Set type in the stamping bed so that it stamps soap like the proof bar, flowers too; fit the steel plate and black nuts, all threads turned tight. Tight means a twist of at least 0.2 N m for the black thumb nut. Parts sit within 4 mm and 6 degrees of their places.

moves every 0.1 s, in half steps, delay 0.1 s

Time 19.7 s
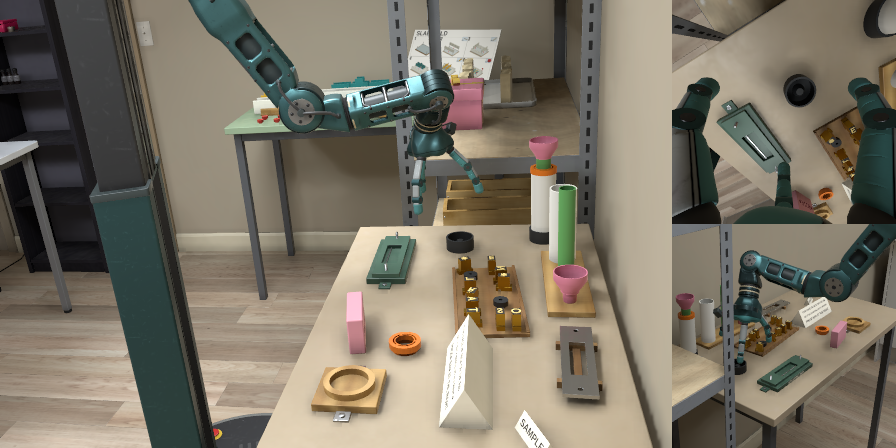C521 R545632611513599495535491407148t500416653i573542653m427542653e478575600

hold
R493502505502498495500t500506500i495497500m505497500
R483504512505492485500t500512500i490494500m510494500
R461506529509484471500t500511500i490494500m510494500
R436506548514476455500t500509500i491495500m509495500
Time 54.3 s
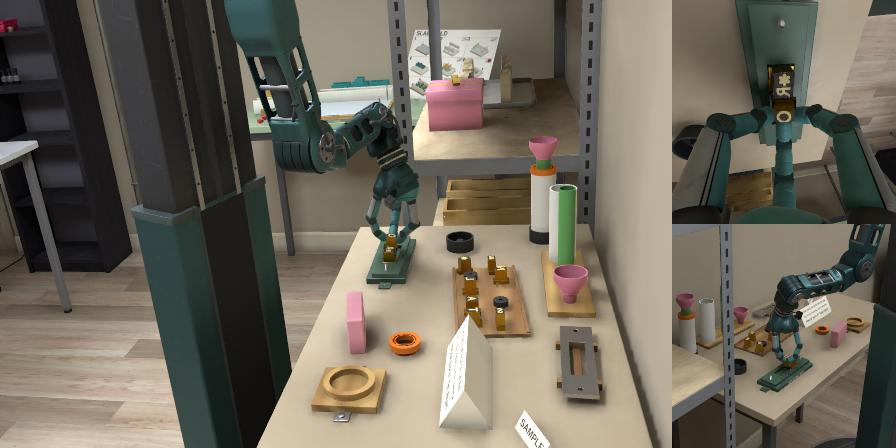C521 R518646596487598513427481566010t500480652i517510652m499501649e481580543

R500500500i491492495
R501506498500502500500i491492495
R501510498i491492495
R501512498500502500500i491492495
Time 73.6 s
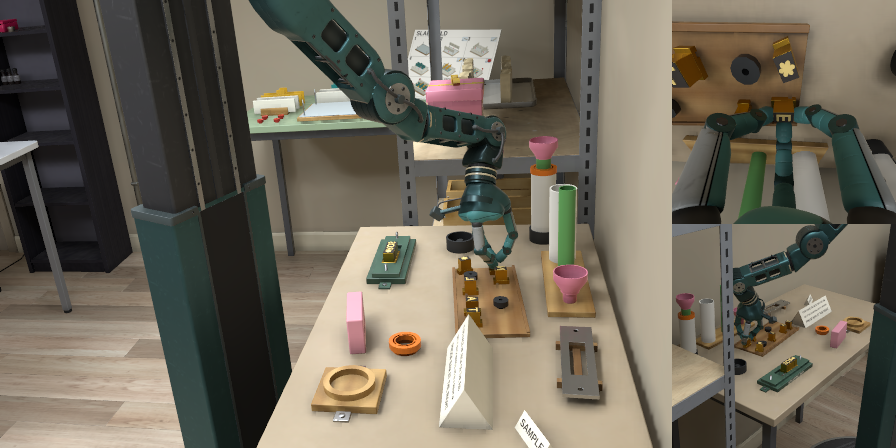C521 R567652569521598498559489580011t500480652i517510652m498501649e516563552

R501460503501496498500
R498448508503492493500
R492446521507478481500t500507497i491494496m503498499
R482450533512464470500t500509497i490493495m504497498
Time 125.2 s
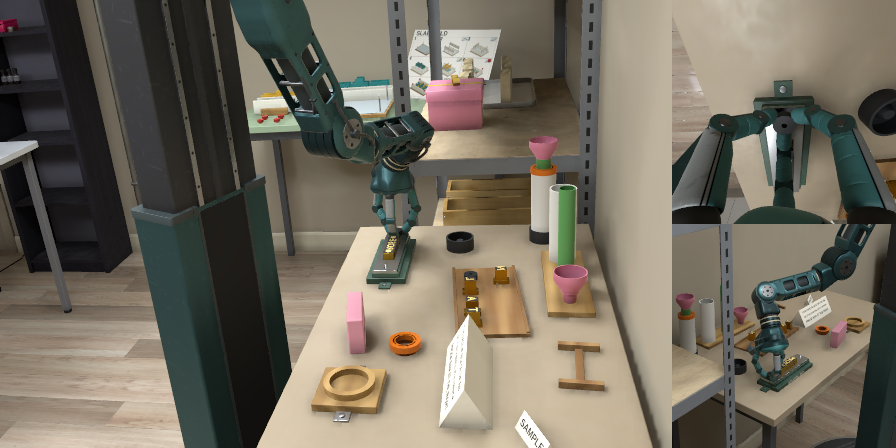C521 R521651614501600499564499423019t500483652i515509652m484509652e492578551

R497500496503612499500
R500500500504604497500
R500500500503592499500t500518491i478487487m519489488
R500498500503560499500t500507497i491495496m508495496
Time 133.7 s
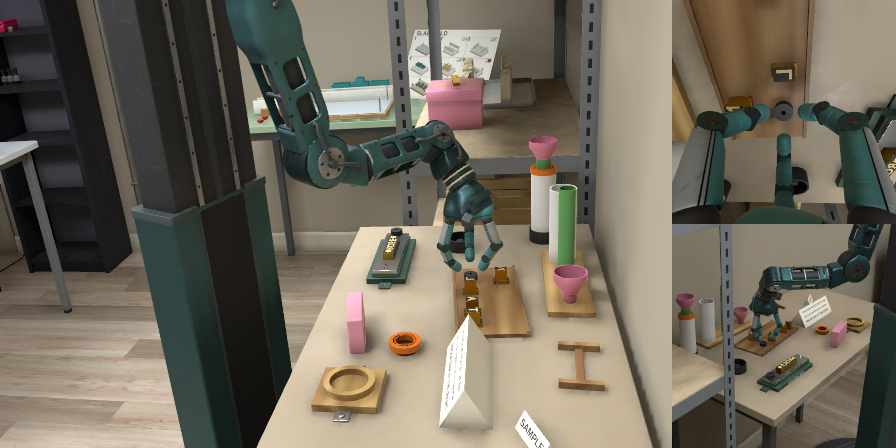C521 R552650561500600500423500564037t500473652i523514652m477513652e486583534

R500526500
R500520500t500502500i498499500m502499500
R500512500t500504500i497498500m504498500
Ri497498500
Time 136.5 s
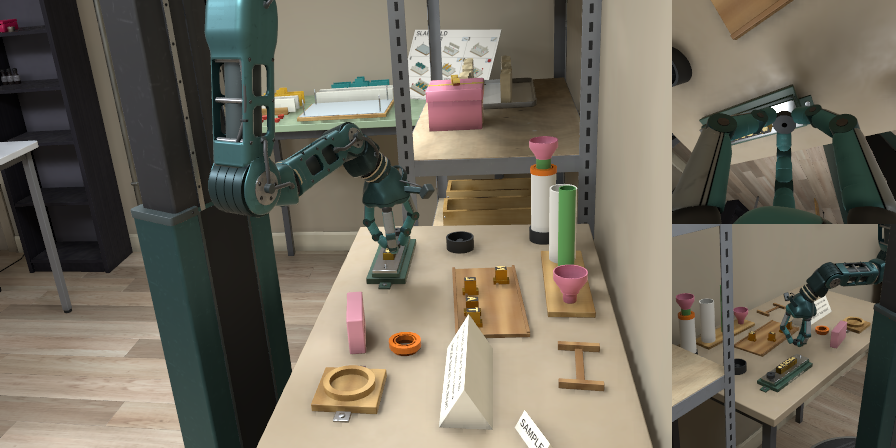C521 R515641573505600505412507453020t500482652i516509651m484509652e459583507

R486512507494486508500
R495508502498496504500
hold
hold
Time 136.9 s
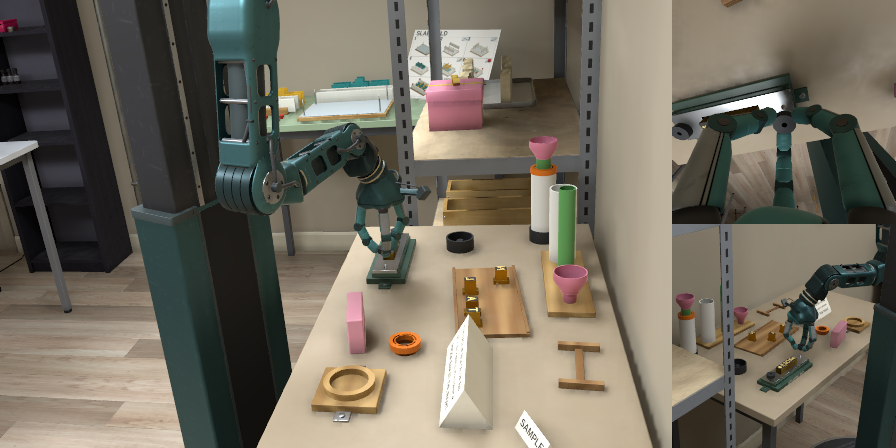C521 R512643574500600500417500444020t500482652i516509651m484509652e461584509

hold
R503506499t500517491i479488487m522487486
R503514499t500519490i477487486m524485484
R503520499i477487485m525485483
R502520501t500518490i477487485m525485483
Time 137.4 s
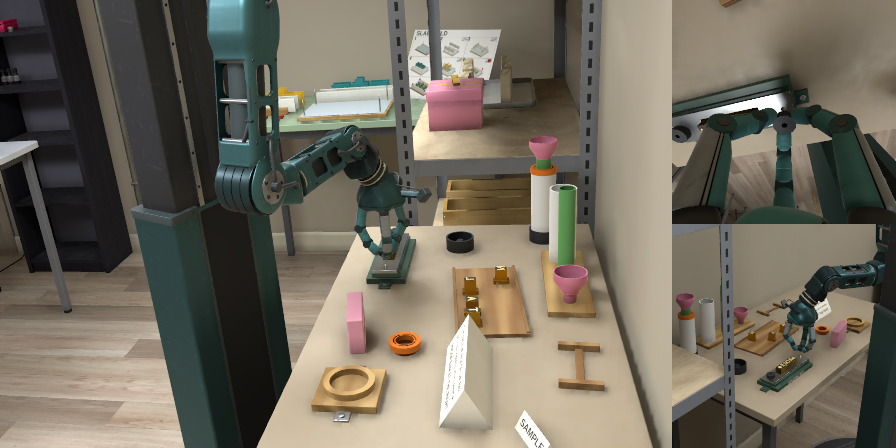C521 R512645574500600500417500444020t500482651i516509651m484509652e461584509

R500516500m525485483
R500510500m525485483
R500508500
R500506500
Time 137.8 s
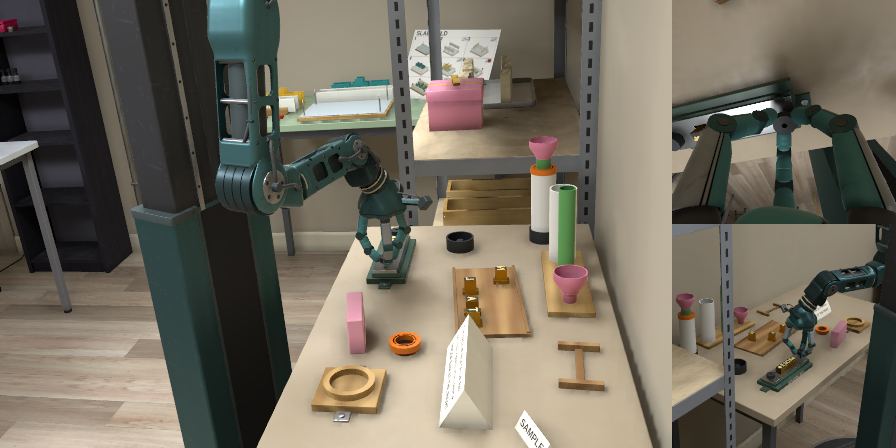C521 R512649574500600500417500444019t500483651i516509651m484509652e461584510

R500504500
R500504500500506500500
R498504499499536502500
R500502500500570500500
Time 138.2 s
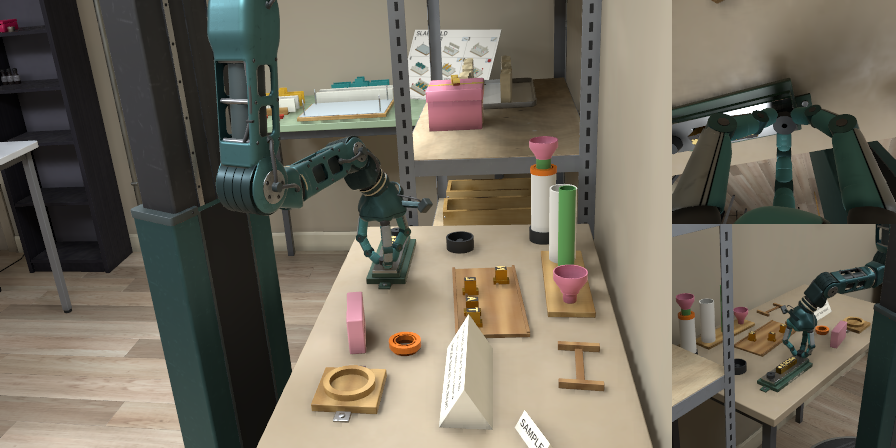C521 R512650574500600500416500446019t500483651i515509651m484509652e461584510

R500500500500590500500
R500500500500602500500
R500500500498610499500
R500500500498610499500
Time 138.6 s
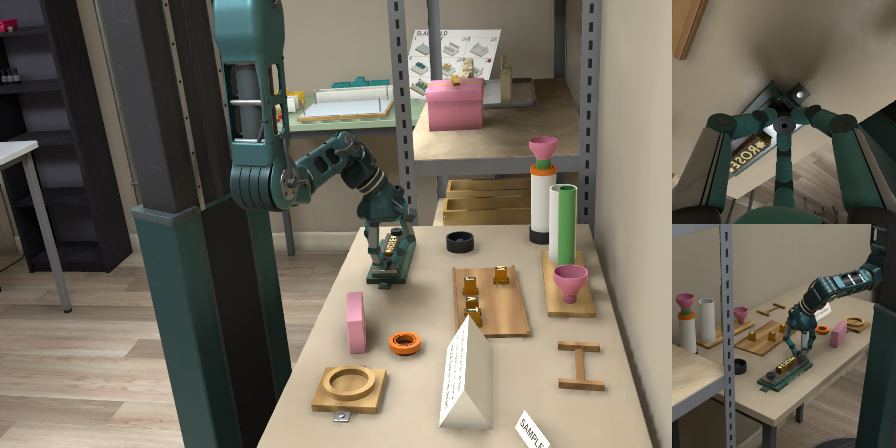C521 R512650574499600500400499506019t500483651i515509651m484509652e466585515

R500500500500610500500
R500500500500610500500
R500500500499586502500
R500498500499542502500i477488486m525485483
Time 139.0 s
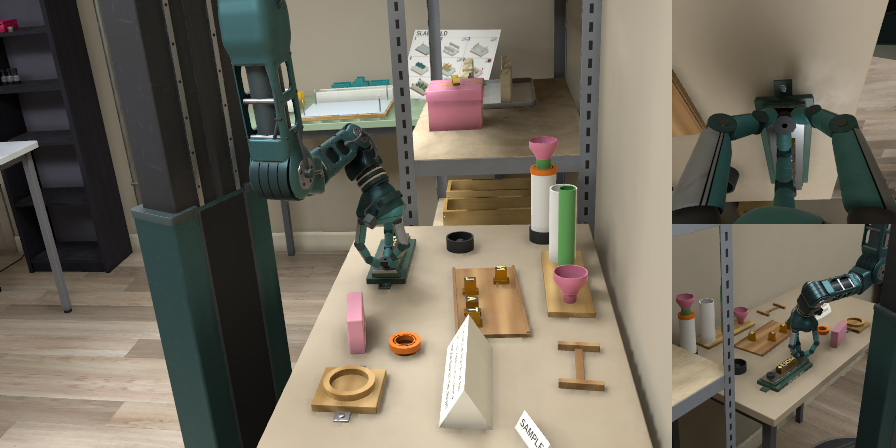C521 R512650574501600501438500578019t500483651i516509651m484509652e472585528

Ri476488486m525485483
Ri476488486m525485483
Ri476488485m525485483
Ri476488485m525485483
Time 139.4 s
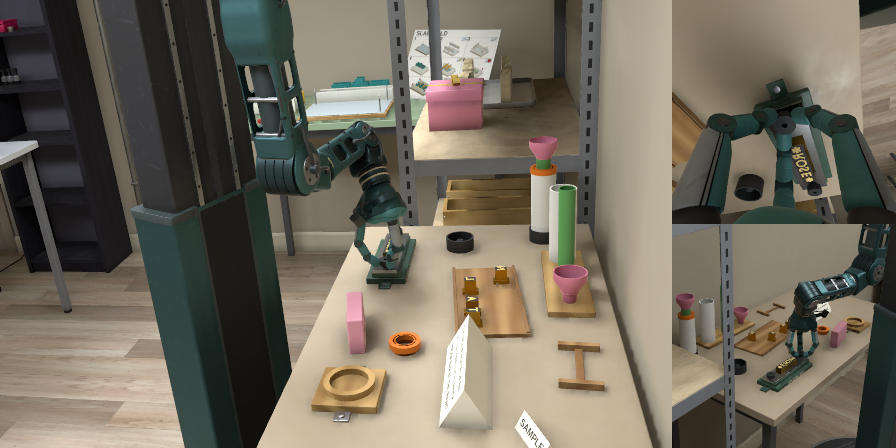C521 R512650574500600500453500588019t500483651i516509651m484509652e474585531

R502496501i476488485m526485483
R502494501i476488485
Ri476488485
Ri476488485
Ri476488485
Ri476488485
Rt500509496i487494494m514492493
R500496500t500501500i499500500m501500500
R500492500507500503500t500499500i501500500m499500500
R499484502519500511500t500499499i501501499m499501499
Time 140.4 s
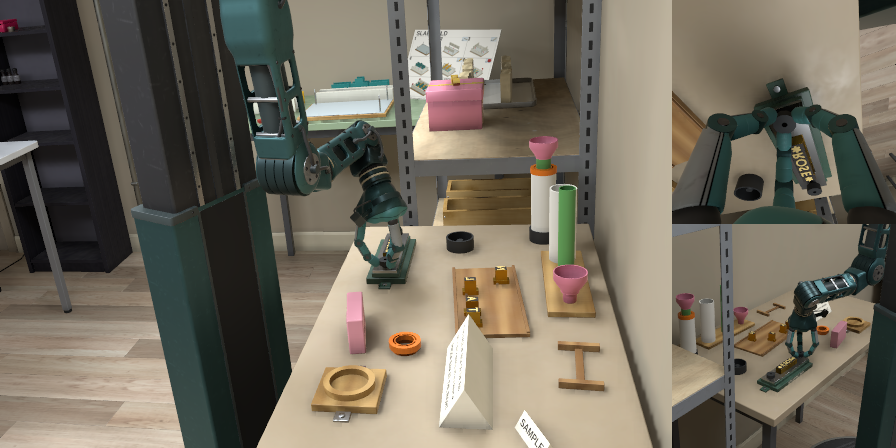C521 R512650574500600500453500588021t500482652i516510652m484510652e474585531

R498482504528500516500t500499499i501501499m499501499
R498488504530500516500t500499499i502501500m498501500
R486494502523496513500t500497500i504502501m495503501
R465498503511486505500t500496500i504502501
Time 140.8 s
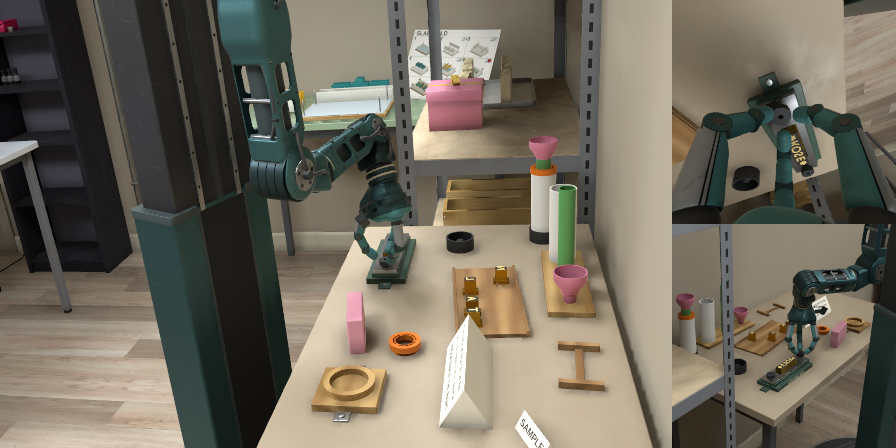C521 R512647575490598518454479586026t500477652i518510652m482510652e472585525

R456500513502480501500t500496500
R462502529500480500500i502501500
R484504539500480500500
R512504541500478500500t500501500i501501500
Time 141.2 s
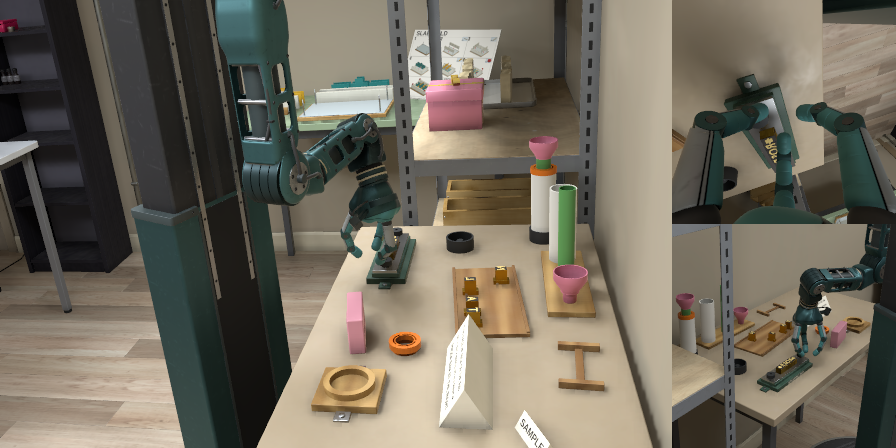C521 R504646577486597521445475579036t500471652i522512652m478513653e470585522

R535502530502478501500t500500501
R545502504499478502500
R536502480500478500500
R519502460501480498500t500496502
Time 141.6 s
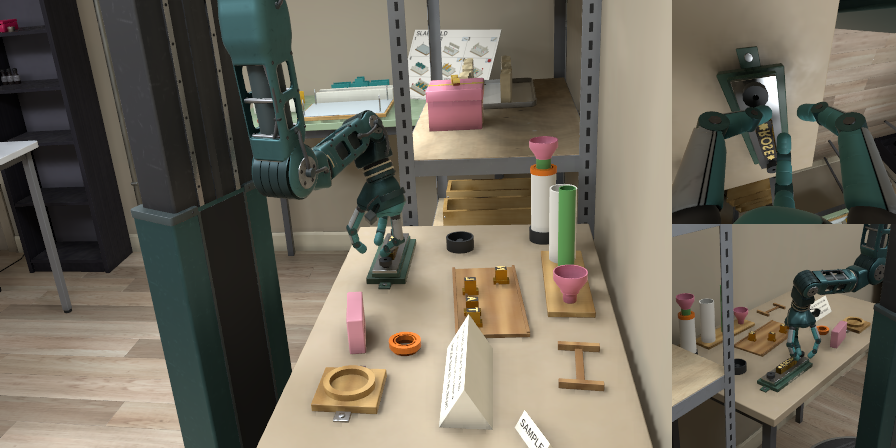C521 R509646583481597518433474569034t500475651i523513652m478513653e473585528

R494500451501480498500t500498501
R473500459500480500500t500498501
R458502476499478502500
R452504499500478500500
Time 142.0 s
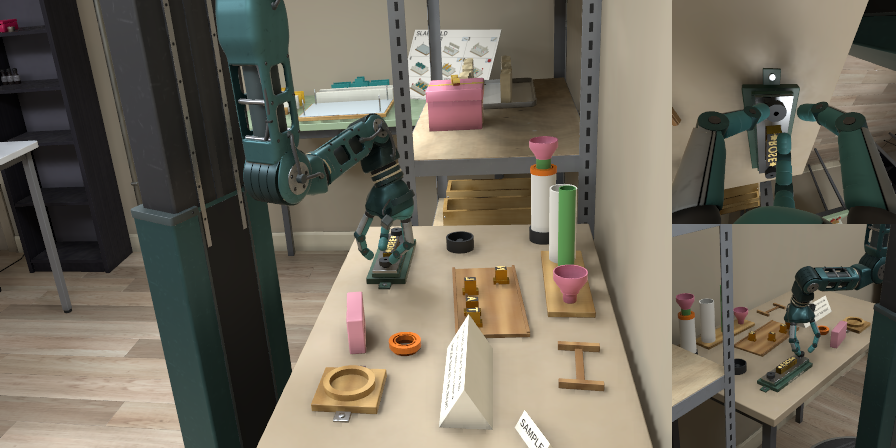C521 R510646574479597516422474557036t500472653i523513652m478513653e469585522

R461504521500480500500t500502500
R479502539499480502500t500503499
R505502545502478501500
R532500540503478499500
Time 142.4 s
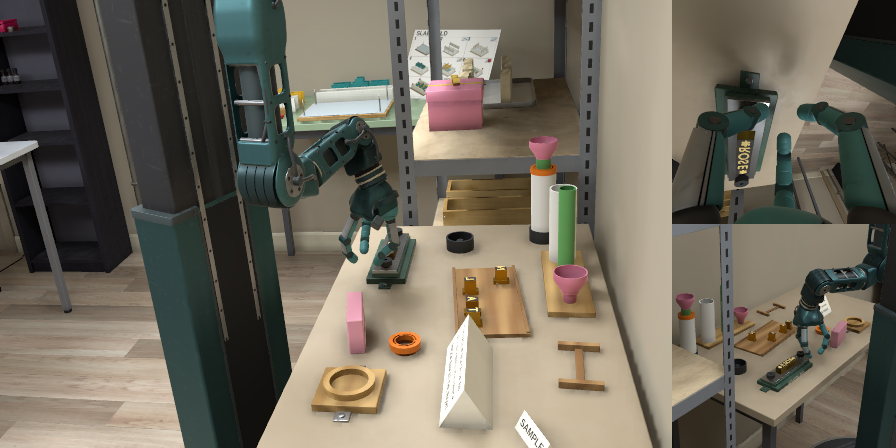C521 R502647576477597511414474545035t500474653i523513652m478513653e468585520

R542500513500478500500
R542500487500480500500
R524500463500480500500t500496502
R503500451501480498500t500496501
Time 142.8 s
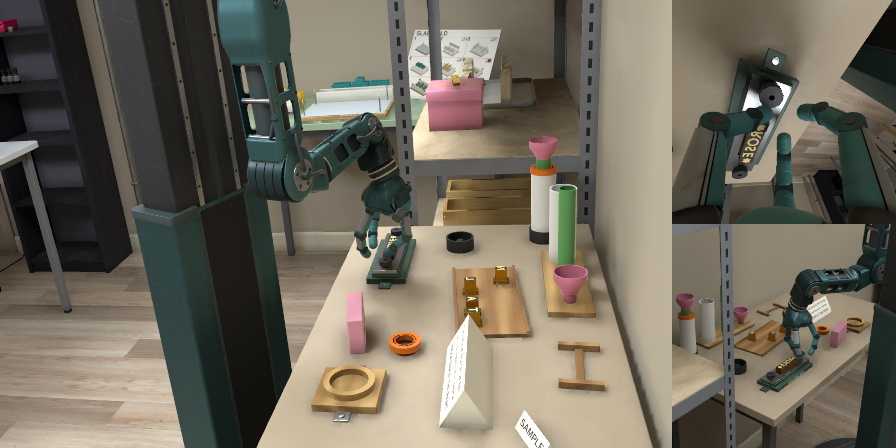C521 R509647579475597507408474530034t500476652i523513652m478513653e471585525

R479502455500480500500t500496501
R461502470500478500500
R456502495500478500500
R461502517499480502500t500502500
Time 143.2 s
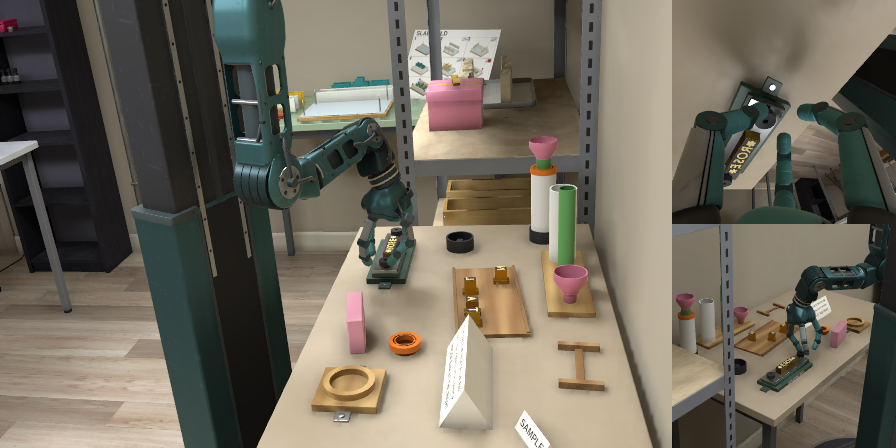C521 R507646570475597504404475515038t500470653i523513652m478513653e466585517

R479500534502480501500t500503500
R504500548503478499500t500502500
R528500540502478501500
R542500518502480501500
